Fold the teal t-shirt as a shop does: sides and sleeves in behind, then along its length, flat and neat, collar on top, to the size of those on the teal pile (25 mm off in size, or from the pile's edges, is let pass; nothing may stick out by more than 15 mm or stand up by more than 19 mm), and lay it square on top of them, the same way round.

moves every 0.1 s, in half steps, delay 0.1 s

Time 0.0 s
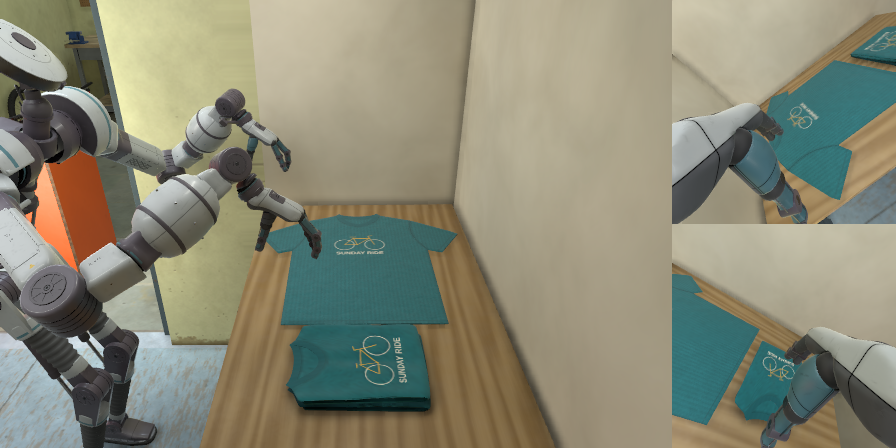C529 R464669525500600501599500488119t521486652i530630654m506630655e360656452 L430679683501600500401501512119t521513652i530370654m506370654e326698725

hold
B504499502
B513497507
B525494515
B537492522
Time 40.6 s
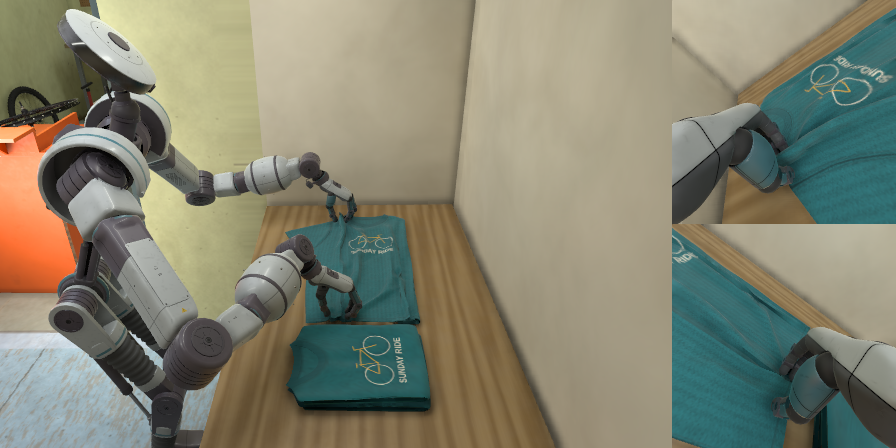C529 R495745556500600500600500500044t521525653i530589654m506590654e424687447 L498744704501600501400501500022t522462653i530421654m506419654e360712705

Rt500504500i500499500 Lt500502500i500499501
Rt501513498i500493499m500497500 Lt500503500i500497501
Rt502521495i500487497m500493498 Lt500504500m500499500
Lt500504500i500496500
Rt500509498i500493499m500495499 Li500496500m500498500
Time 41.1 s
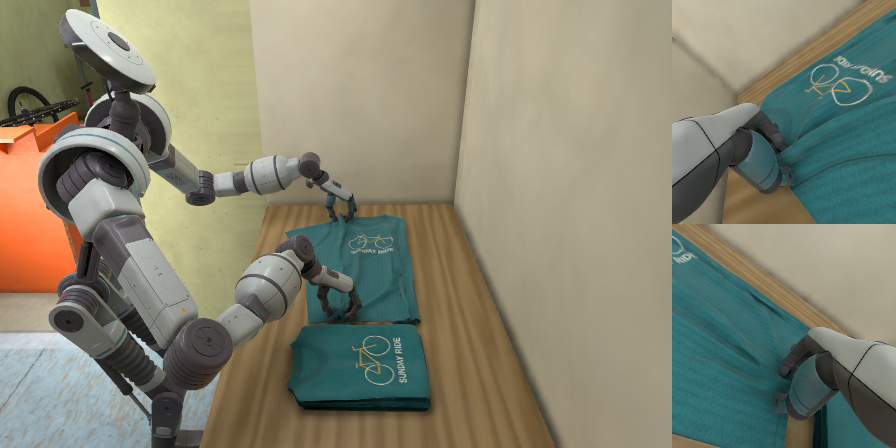C529 R495745556500600500600500500022t523541651i530581653m506585653e424687448 L498744704501600501400501500024t521464653i530421654m506419654e360712705

Rt500502500i500497500m500497500 Lt500500501i500498501m500500501
Rt500502500i500497500m500497501 Lt500498500i500501500m500500501
Rt500502500 Lt501490498i500506499m500503499
Rt499499501i500499501 Lt502482495i500511497m500506498
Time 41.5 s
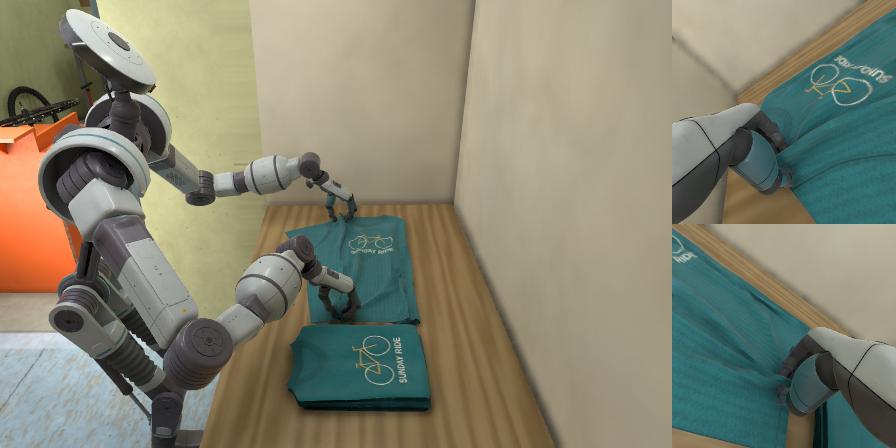C529 R495745556500600500600500500012t523546650i530576652m506580653e424687448 L498744704501600501400501500025t521465653i530420654m506419654e360712705

Rt499499501i500499500m500498500 Lt502482495i500511497m500506498
Rt500505499i500495499m500497500 Lt502481494i500512496m500507498
Rt501508498i500494499m500496500 L500504500t501485495i500510497m500506499
Rt502517494i500488496m500493498 Lt501485494i500512496m500506498
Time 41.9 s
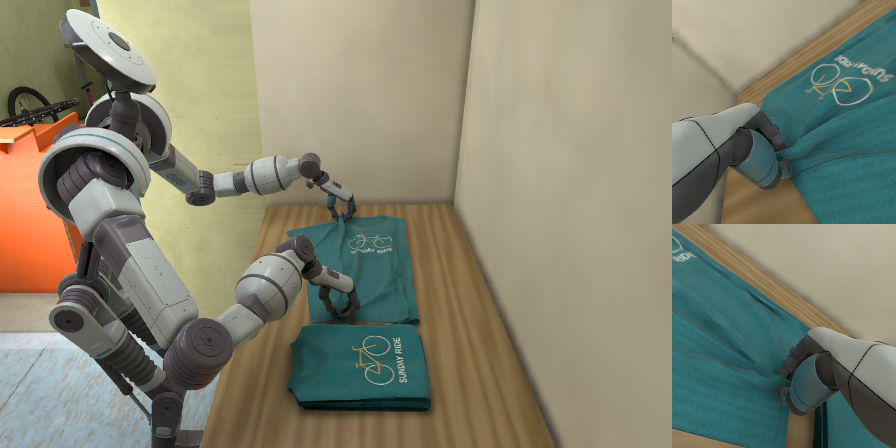C529 R495745556500600500600500500008t523547650i530574652m506577653e424687448 L498745704500600501400500500002t523449649i530428652m506425652e360712705

Rt502517493i500488496m500493498 Lt501484494i500513496m500506499
Rt501516494i499488496m500494498 Lt501483493i499514495m500506498
Rt501516494i499488496m500495499 Lt501482493i499515495m500507498
Ri499487496 Lt501481493i499516495m501507498
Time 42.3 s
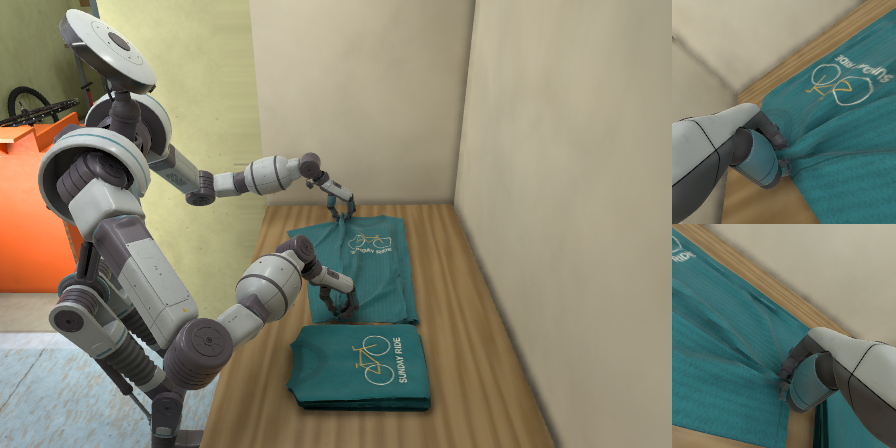C529 R495745556500600500600500500000t523552649i529572652m506572651e424687448 L498744704501600500400501500001t523449650i529429653m506427653e360712705

Rt502517493i500485495m501495499 Li500516494
R500504498500500500500t502518493 Lt502480492i500517494m501507498
Rm500495499 Lt502479491m500508497
Rt502519492i499484494 Li499518493
Rt502519492m500494498
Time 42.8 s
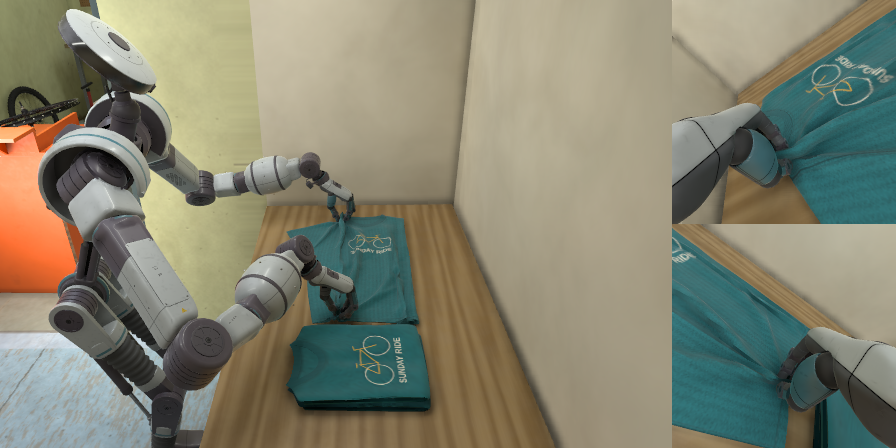C529 R495745556501600500600499500000t523552650i530571653m506569652e424687447 L498744704501600500400501500000t523450651i529429654m506429653e360712705

Rt502520492 Lt501478491m500508497
Ri499483494
R502498500 L502500500
R504488501m500494498 L502488500
R506478499t502521491i500482493 L504478501i500519493
R506470499 L506468501
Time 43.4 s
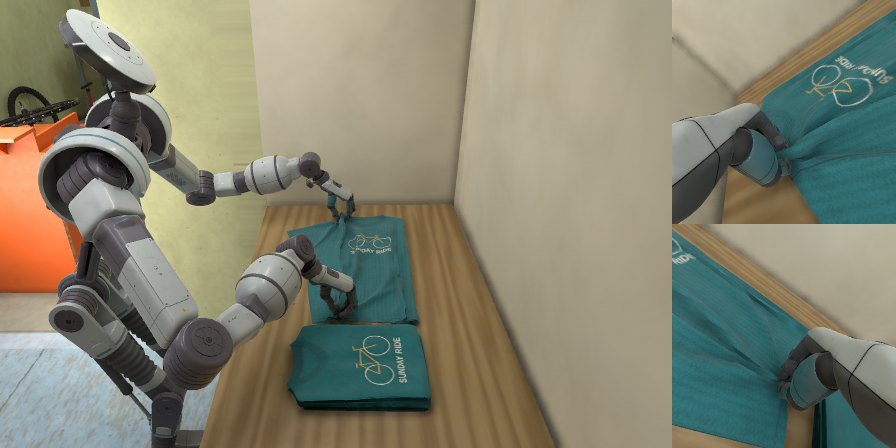C529 R495744556500600500600500500000t522552651i529571654m506568652e424686447 L498743704500600500400500500000t523450651i529429654m505429653e360711706

R508466499 L508466501t502477491m501508497
R510466501t502522491i500482493m501494498 L508466501
R514468500 L510468499t502476490i500519492
R516466500 L514466500i500520492m501509496
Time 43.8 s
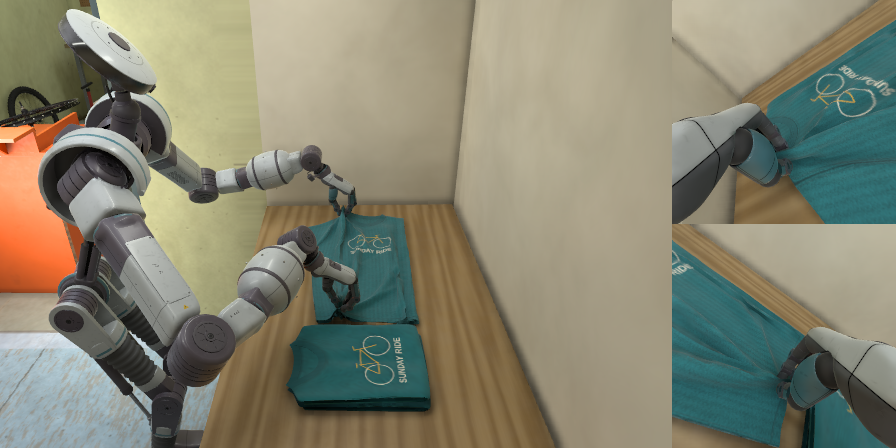C529 R497736556500600500600500500000t522552651i530571654m506568653e427683447 L500735704500600500400500500000t523450651i529429654m506430654e364709707

R520462499t502523490i499481492 L520462501
R524462499m500493497 L522462501
R528462500 L526462500
R533460499 L530460500t501475490
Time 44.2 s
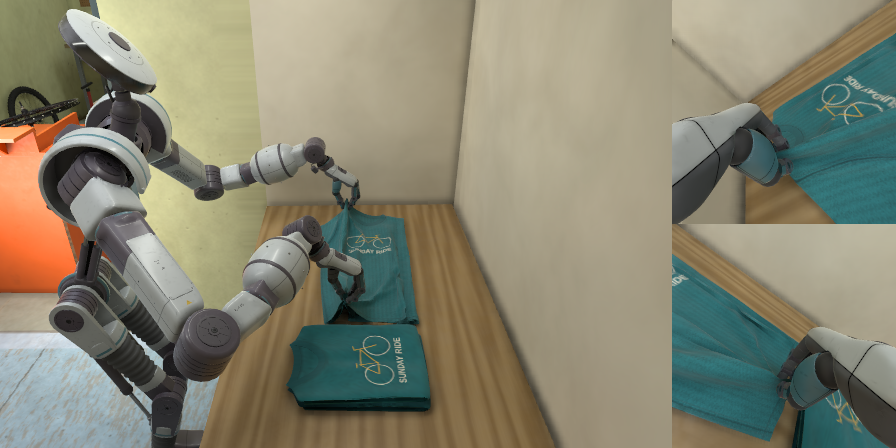C529 R502728556500600500600500500000t522552651i528571654m506568653e430680448 L504727704500600500400500500000t524450652i531430655m506430654e370706708

R535460499 L534460501
R539458497 L536458501
R541460498 L538460501t501475489
R542460500 L542460502i498521491m500510495
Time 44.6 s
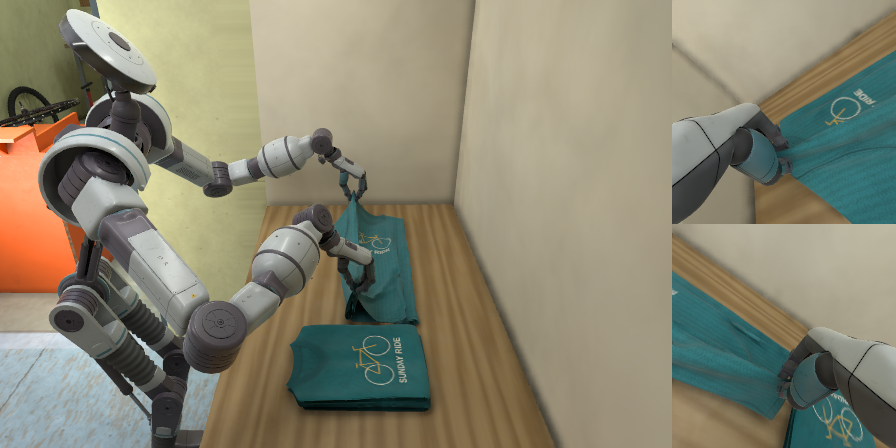C529 R510719555500600500600500500000t522552651i528571654m506568653e435676450 L511718704500600500400500500000t524450652i531429655m506430654e380702708

R542462500 L544460500
R544460500 L542460500
R545462498 L542462502
R543464498 L542464502
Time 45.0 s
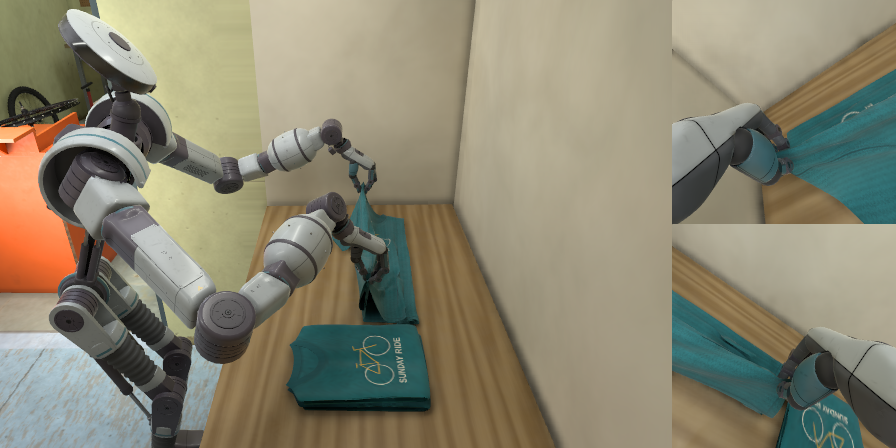C529 R520710555500600500600500500000t522552651i528571654m506568653e440672453 L521709704500600500400500500000t525450652i533429655m506430654e391697706

R542464500 L542464500
R544466500 L542466500
R545466498 L542466502
R545468498e518492519 L542468500
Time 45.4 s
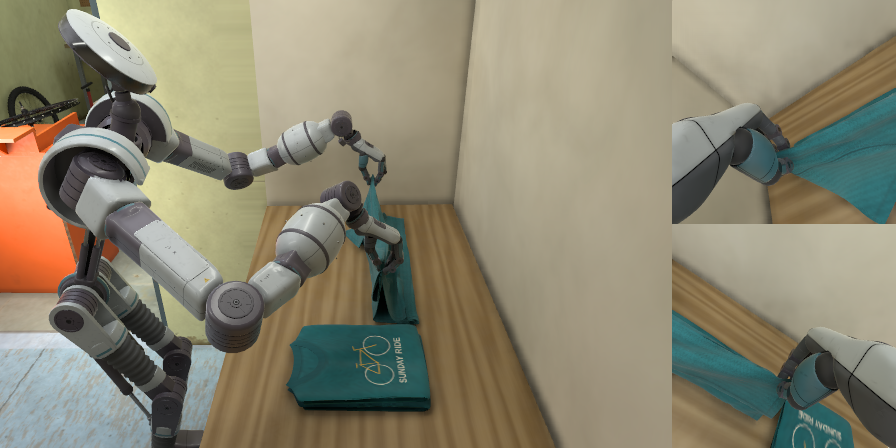C529 R530702555500600500600500500000t522552651i528571654m506568653e444668457 L530702704500600500400500500000t525450652i533429655m506430654e401691703

R544470500 L542470500
R542474500 L542472500
R543472498 L542472502
R542472500 L540472502
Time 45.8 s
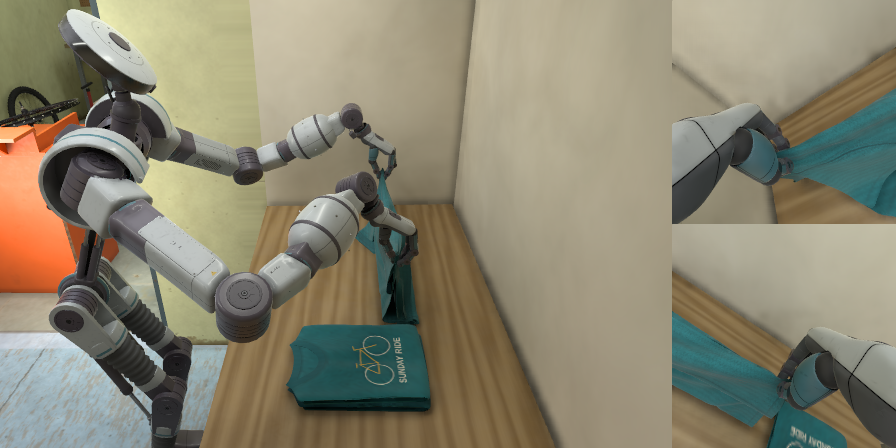C529 R539696555500600500600500500000t522552651i528571654m506568653e449665461 L540695704500600500400500500000t525450652i533429655m506430654e411685700

R540476500 L540476500
R538478499 L538478499
R536482499 L536480501
R536482499 L534480501
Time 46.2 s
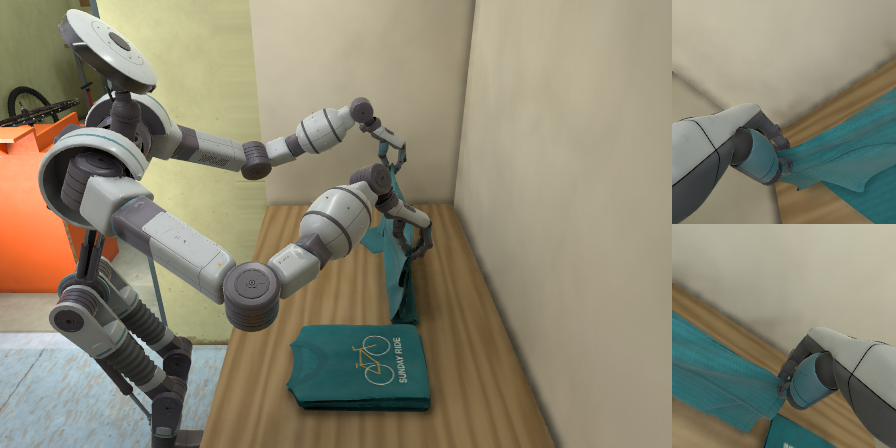C529 R548691555500600500600500500000t522552651i528571654m506568653e452662465 L548690705500600500400500500000t525450652i533429655m506430654e419678697

R535484499 L533482499
R530486500 L530484500
R528486500 L528488502
R526488502 L524488499m501509496
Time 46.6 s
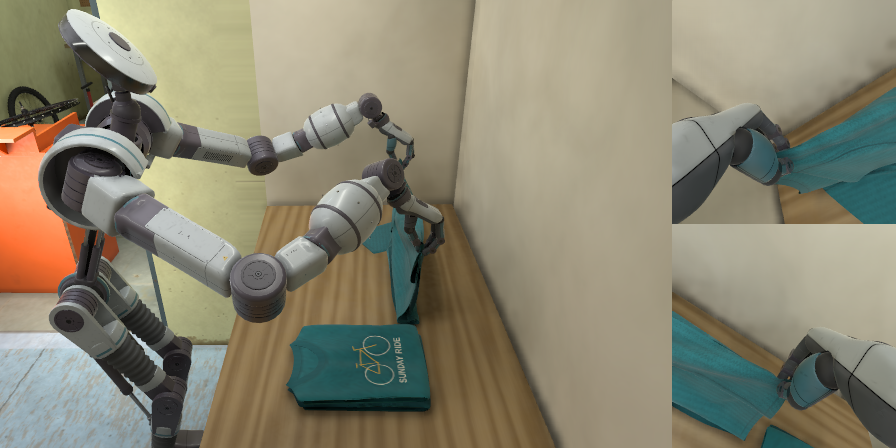C529 R555687555500600500600500500000t522552651i528571654m506568653e455659469 L555686705500600500400500500000t525450652i533429655m506430654e425672694

R516492500 L516492498
R506496499500500500500 L506496501
hold
hold
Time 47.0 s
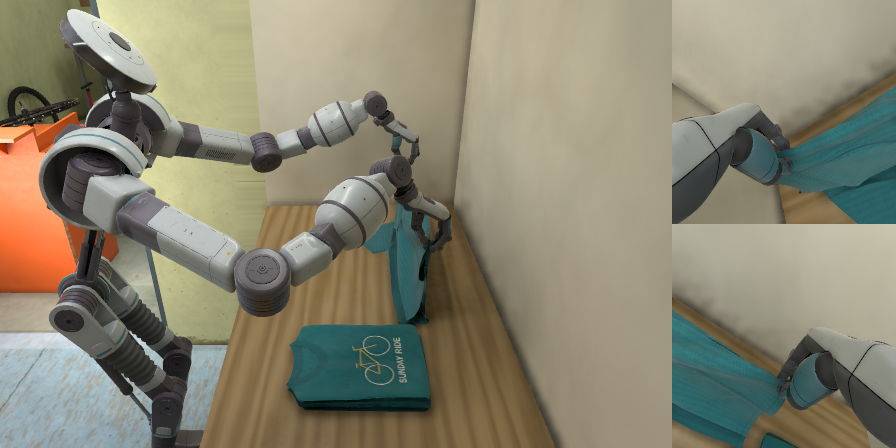C529 R559686555500600500600500500000t522552651i528571654m506568653e456659470 L558685705500600500400500500000t525450652i533429655m506430654e427670693

hold
hold
L502500500
L502502500
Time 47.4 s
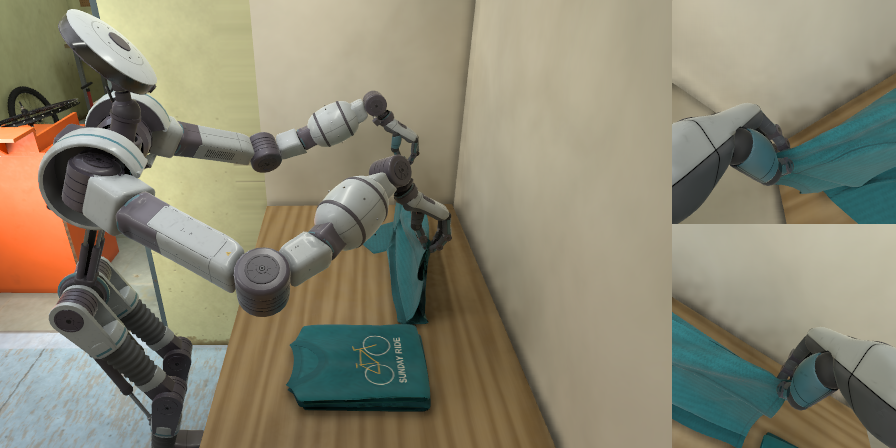C529 R558686555500600500600500500000t522552651i528571654m506568653e456659470 L558685705500600500400500500000t525450652i533429655m506430654e427670693

hold
hold
hold
hold
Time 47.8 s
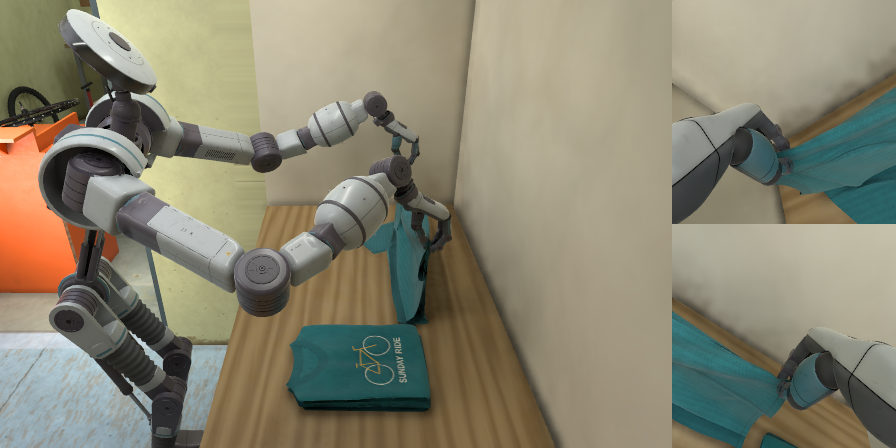C529 R558686555500600500600500500000t522552651i528571654m506568653e456659470 L558685705500600500400500500000t525450652i533429655m506430654e427670693

hold
hold
hold
hold
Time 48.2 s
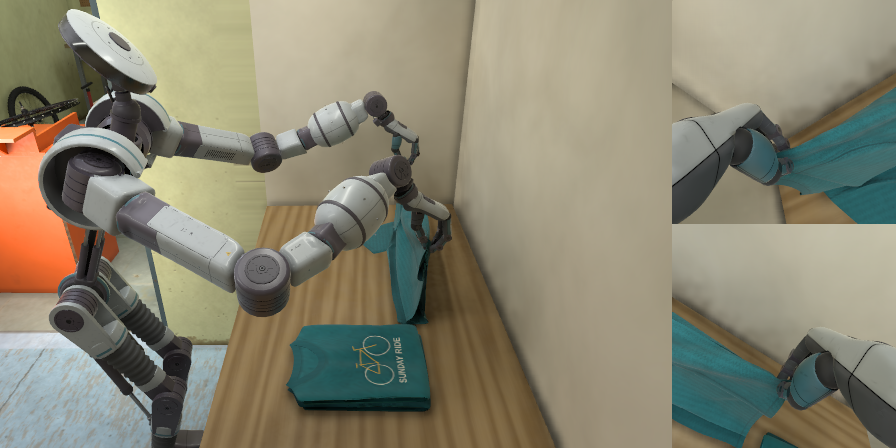C529 R558686555500600500600500500000t522552651i528571654m506568653e456659470 L558685705500600500400500500000t525450652i533429655m506430654e427670693

hold
hold
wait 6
R504494499 L504494501
R508488499 L508488503
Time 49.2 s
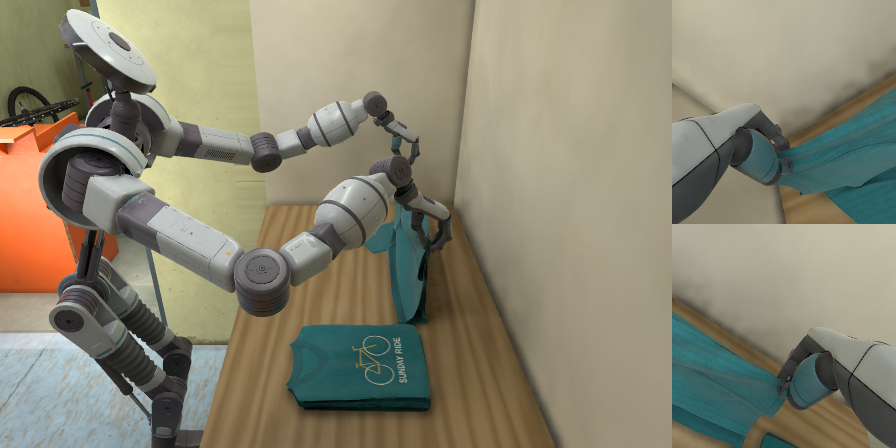C529 R558686555500600500600500500000t522552651i528571654m506568653e456658471 L558685705500600500400500500000t525450652i533429655m506430654e428670692

R512482498 L512482502
R513482496 L514480502
R515478496 L516478502
R516476498 L516476502
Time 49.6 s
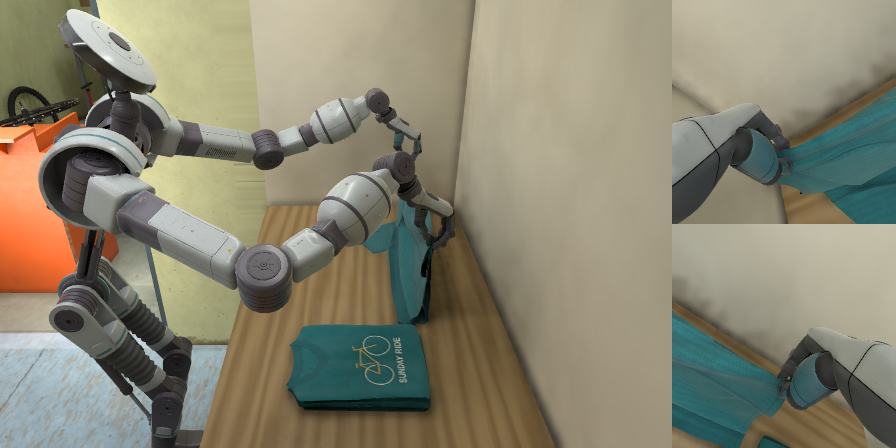C529 R561682554500600500600500500000t522552651i528571654m506568653e458656472 L561681705500600500400500500000t525450652i533429655m506430654e431665691

R517474496 L516476502
R517476496 L516476502
R515478496e507494511 L516476502
R513480496 L514478502
